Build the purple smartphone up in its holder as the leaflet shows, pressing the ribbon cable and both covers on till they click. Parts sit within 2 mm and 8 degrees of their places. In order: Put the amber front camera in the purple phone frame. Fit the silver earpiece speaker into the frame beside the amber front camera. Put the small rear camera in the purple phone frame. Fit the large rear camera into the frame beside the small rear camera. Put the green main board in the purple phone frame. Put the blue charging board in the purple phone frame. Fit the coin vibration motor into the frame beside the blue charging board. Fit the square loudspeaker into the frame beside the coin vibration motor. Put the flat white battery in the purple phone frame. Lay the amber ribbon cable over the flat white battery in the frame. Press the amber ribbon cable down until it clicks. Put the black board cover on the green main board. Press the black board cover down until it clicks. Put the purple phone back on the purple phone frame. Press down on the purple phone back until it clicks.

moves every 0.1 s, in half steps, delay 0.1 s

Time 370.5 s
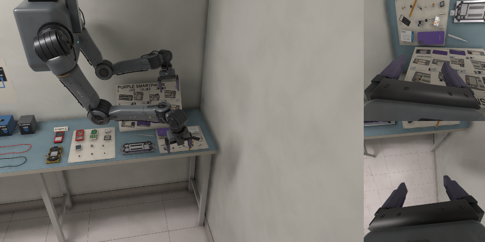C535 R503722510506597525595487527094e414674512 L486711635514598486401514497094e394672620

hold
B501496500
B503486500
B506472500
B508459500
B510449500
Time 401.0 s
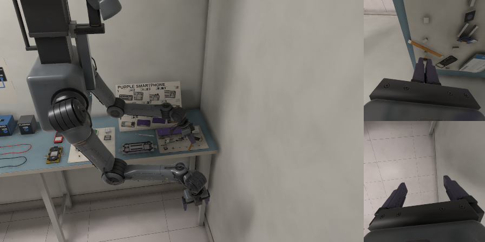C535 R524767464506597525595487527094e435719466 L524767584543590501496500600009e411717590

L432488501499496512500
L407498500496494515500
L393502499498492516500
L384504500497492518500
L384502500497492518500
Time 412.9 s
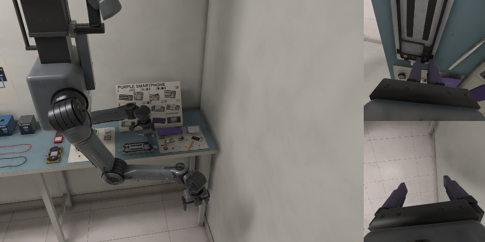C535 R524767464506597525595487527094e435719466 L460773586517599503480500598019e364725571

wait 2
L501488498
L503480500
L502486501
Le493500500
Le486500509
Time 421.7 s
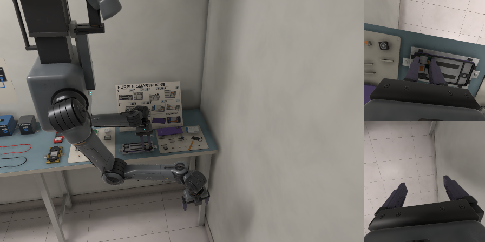C535 R524767463506597525595487527094e435719466 L455773574512597479402507480028e369725569

hold
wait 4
L500500500500500500510
L500500500500500500507
hold
hold
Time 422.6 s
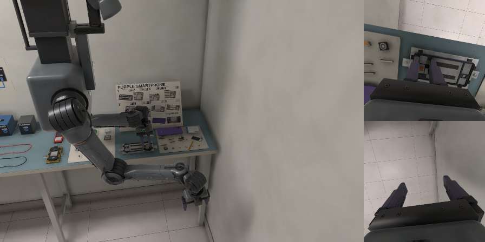C535 R524767464506597525595487527094e435719466 L455773574512597479402507480038e369725569

hold
hold
hold
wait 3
L500490500
L502478501501502498503
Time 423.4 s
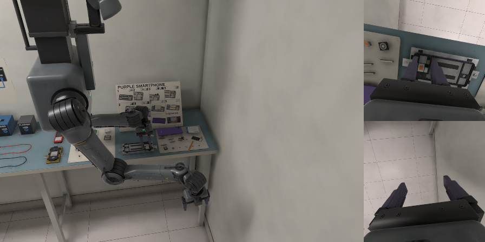C535 R524767463506597525595487527094e435719466 L455772574512597479402507480035e369725570

L512470507502510497500
L523472513504522495500
L541482519509536492500
L555494527511548488500
L564500531512556487500
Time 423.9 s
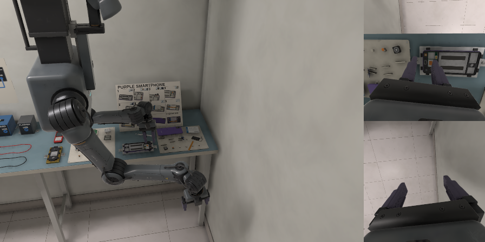C535 R524767464506597525595487527094e435719466 L463766578513597482401514508038e375726575

L569500535515560486500
L571500536518562486500
L571500536518564486500
L569500535518564489500
L571498536517562490500
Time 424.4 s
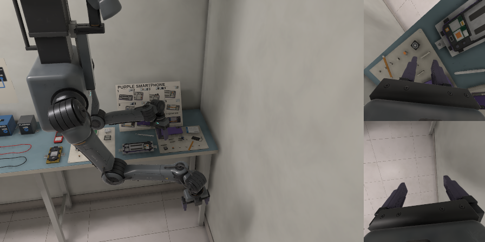C535 R524767463506597525595487527094e435719466 L483766588515598489426519565038e391724572

L571498536517562490500
L569500535519564492500
L569500535519564492500
L568500536519560492500
L563500533518554493500
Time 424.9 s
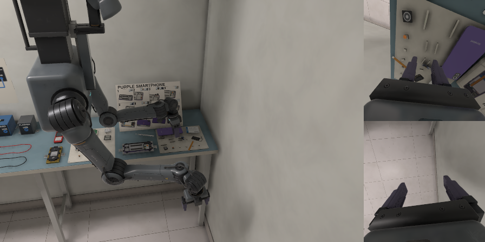C535 R524767464506597525595487527094e435719466 L503766598518598495478509597038e407720574

L551504526515546496500
L534514518510532497500
L517522510505516496500
L508518503503506500500
L502512501
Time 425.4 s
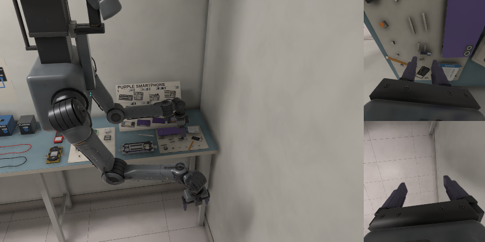C535 R524767463506597525595487527094e435719466 L511770602519598499505500600038e414717577

L502504501501500498500
hold
L498502499
hold
hold
hold
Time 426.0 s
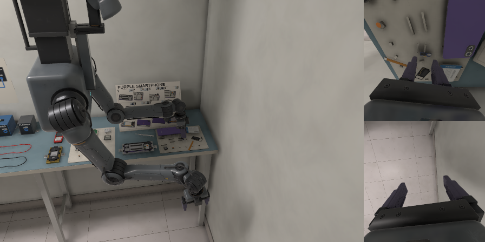C535 R524767464506597525595487527094e435719466 L511771602520598499505500600038e414717577

L498506499498500499500
L498512499
L497518500500500497500
L500518500
L500514500
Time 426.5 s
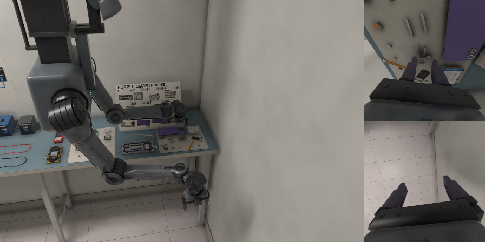C535 R524767464506597525595487527094e435719466 L511774602521598499505500600038e413718575

L502506501
L502502501
hold
hold
L500500500500500500488
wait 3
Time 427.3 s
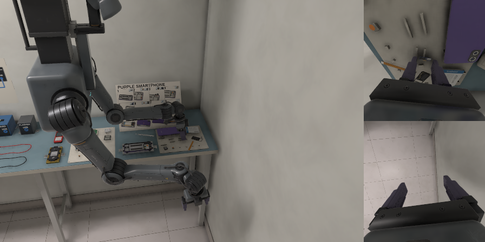C535 R524767464506597525595487527094e435719466 L511775602522598499505500600030e413718575

hold
hold
L500488500
L498474499
L489462494
L476458489501498498500
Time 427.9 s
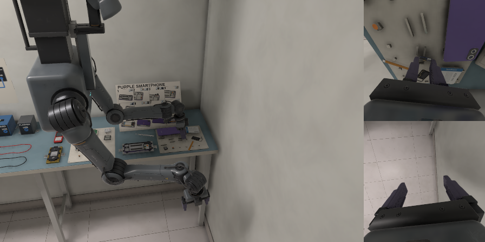C535 R524767464506597525595487527094e435719466 L510771602522598499505500600029e412718576

L450472480501496496500
L427490470499494494500
L408500463500492493500
L397500457502490491500
L391500455502490491500
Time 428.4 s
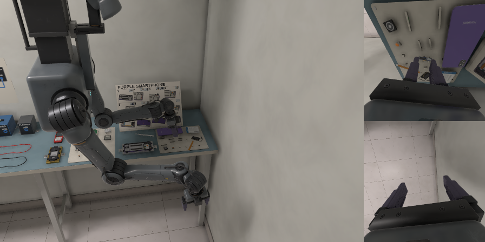C535 R524767463505597525595487527094e435719466 L492766594527596501499499600029e387725571

L391500455500490493500
L393502456499490492500
L395502456500492490500
L394500455500492490500e376470501
L393500456499490492500e378460508
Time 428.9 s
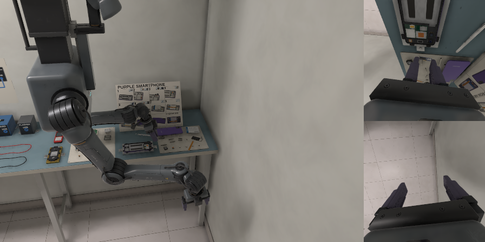C535 R524767463505597525595487527094e435719466 L462766582536593504490499600029e351721570

L393500456499490492500e382448511
L394500457502492491500e387438507
L407502460500492493500e401436495
L423506466500494493500e420440492
L449516479499496494500
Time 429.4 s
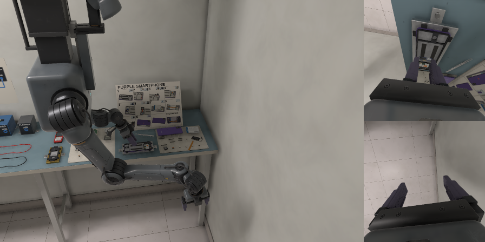C535 R524767463505597525595488527094e435719466 L434766571543590507481501598029e322705571

L471526488
L491522496
L497514498500500500500
L500506500
hold
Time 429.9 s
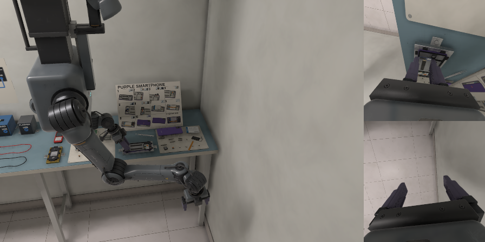C535 R524767463506597525595487527094e435719466 L428771568544589508480501598029e318702571

hold
hold
hold
L500504500495500494500
L497508500488500489500
L494506501489500492500
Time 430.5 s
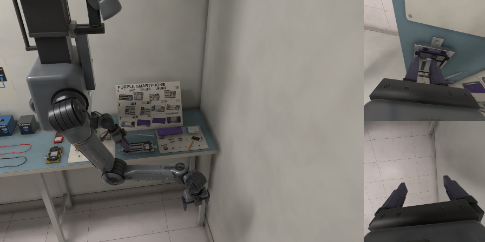C535 R524767463506597525595487527094e435719466 L428771568547588506480504598029e316700575

hold
L503502500
hold
hold
L502500501
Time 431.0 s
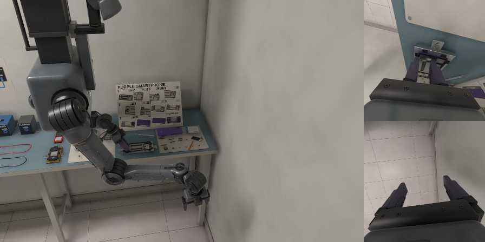C535 R524767464506597525595487527094e435719466 L428772568549587502480509598029e315699577

L502500501
hold
hold
hold
hold
L500494500502500501500
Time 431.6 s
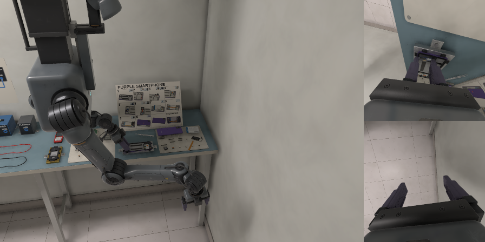C535 R524767464506597525595487527094e435719466 L428772568549587502480508598029e315699577

L500490500503500502500
L501492498506500505500
L501498498510500507500
L500500497508500506500
L498500499505500504500
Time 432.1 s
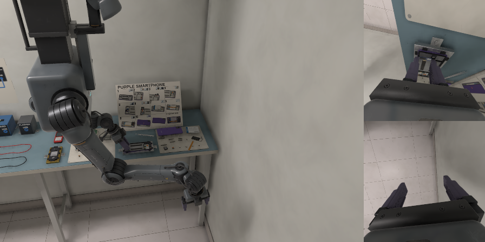C535 R524767463506597525595487527094e435719466 L428771568545589507480502598029e317701572

hold
hold
hold
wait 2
L500504500493500500500
L500508500486500499500
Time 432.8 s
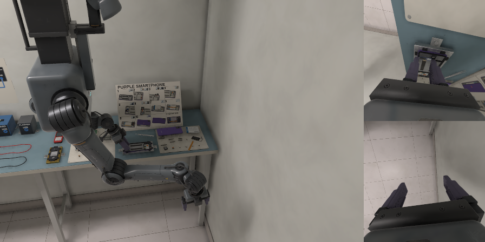C535 R524767463506597525595487527094e435719466 L428771568545589506480503598029e317702573

hold
L500502500496500499500
L501502498
L500504500
L499502502
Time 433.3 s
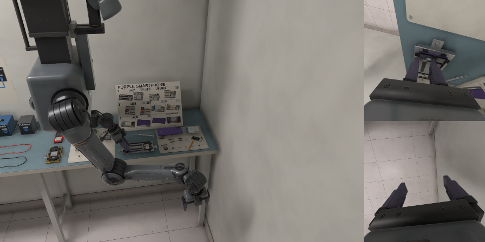C535 R524767464506597525595487527094e435719466 L428772568545589502480508598029e316701575

L500500503
hold
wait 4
L500500500500500500510
L500500500500500500507
hold
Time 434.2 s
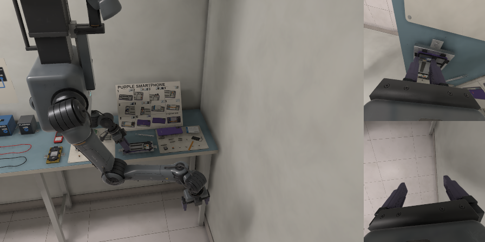C535 R524767464506597525595487527094e435719466 L428772568545589502480508598030e316701576

hold
hold
hold
hold
hold
L502488501
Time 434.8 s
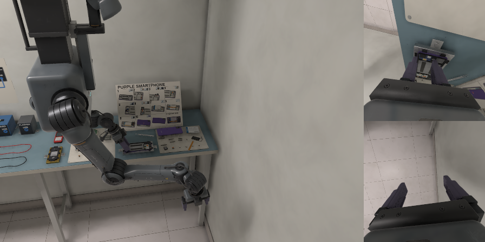C535 R524767464506597525595487527094e435719466 L428772568545589502480508598036e316701576

L506476502500500500481
L523470503502500501500
L544472505
L572482507502500501500
L596494513502500504500
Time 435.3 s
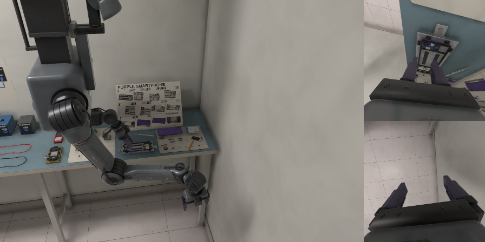C535 R524767463506597525595487527094e435719466 L438766570545589503480507598022e325708574

L609500515504500505500
L615500517504500505500
L615500517504500505500
L615498514502500504500
L616498515502500504500
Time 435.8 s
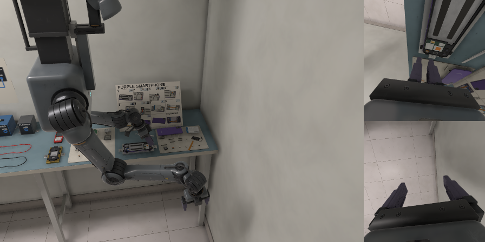C535 R524767464506597525595487527094e435719466 L469766574540591506480503598017e359724578

L614500516502500504500
L604500516503500502500
L589502512503500502500
L560514508
L535522504502500501500
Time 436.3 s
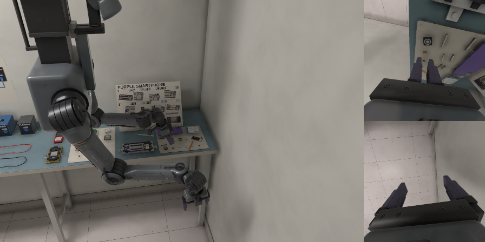C535 R524767464506597525595487527094e435719466 L495767577538592508479500598017e386725576

L514520501
L503512502
hold
hold
hold
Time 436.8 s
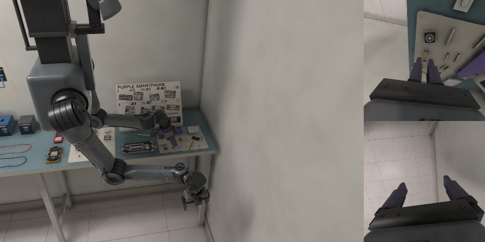C535 R524767464506597525595487527094e435719466 L497770577537592508480500598017e388725574

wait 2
L500508500499500502500
L500514500499500504500
L500516500
L500518500500500503500
L500516500
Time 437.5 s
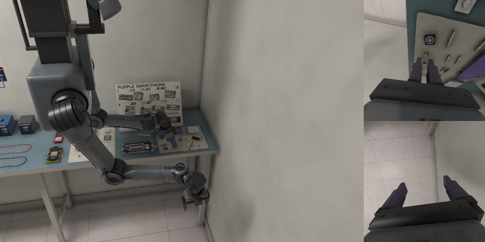C535 R524767464506597525595487527094e435719466 L497773577535593508480500598017e389725573

L500508500
hold
hold
L500500500500500500491
hold
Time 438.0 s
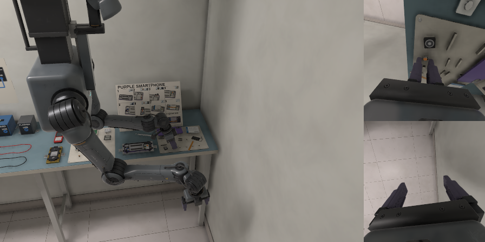C535 R524767464506597525595487527094e435719466 L497775577535593508480499598017e389725573

hold
hold
hold
hold
L500490500
L498478499
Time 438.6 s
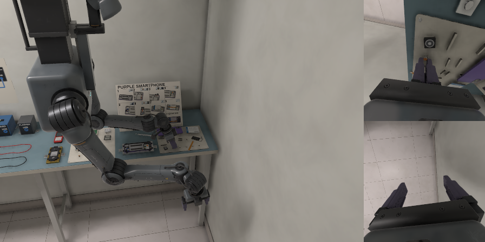C535 R524767463506597525595487527094e435719466 L497774577535594508480499598009e389725573

L492464501
L477460500499500502500
L454472498499500504500
L431488495498500506500
L409498494498500509500
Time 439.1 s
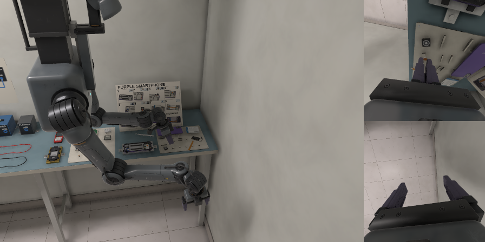C535 R524767464506597525595487527094e435719466 L487766577532594507480500598009e382726580

L395500493497500510500
L389500494497500510500
L386502494497500510500
L386502494497500510500
L388502493497500510500
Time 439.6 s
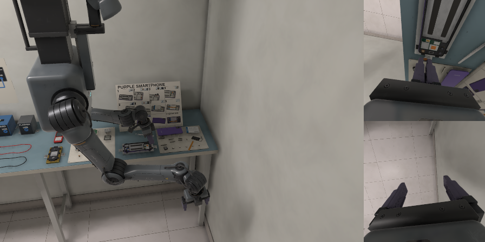C535 R524767464505597525595487527094e435719466 L457766575523597505480500598009e358722589

L390502492499500512500
L395502493499500512500
L412506496498500509500
L434514495498500506500
L460522497
